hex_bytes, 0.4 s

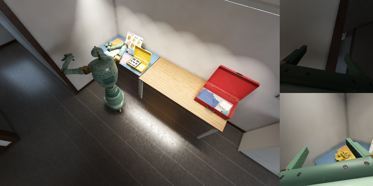R -576 1335 1887, -31 0 95, 95 0 31, 110. L -1216 1340 1477, -82 47 32, -35 1 -94, 110. Base. Camera 1720, 1 86 52, 100 -1 0

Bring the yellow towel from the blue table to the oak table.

80080080080080080001080080080080080080000D94372D73B
